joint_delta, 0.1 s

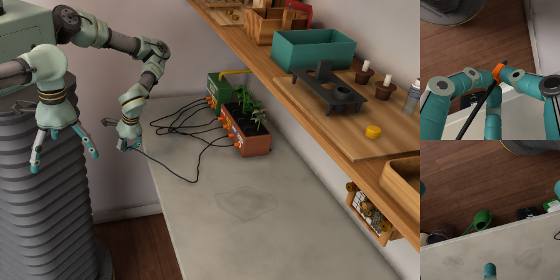R joints 107 35 -96 125 -109 103 146, 385 -122 1151, 0 0 -100, 0 100 0, 142, tips 0 -82 147, 71 41 147, -71 41 147. L joints 43 60 -84 131 95 -108 78, 232 284 866, -24 9 -97, -85 47 25, 10, tips 0 21 147, 9 0 143, -9 0 143. Torso joints 490. Base. Camera 1094 -659 1765, -39 73 -56, 86 51 7

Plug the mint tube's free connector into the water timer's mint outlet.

L563524470481617413441501t500497499i480505487m520503488 B500500500
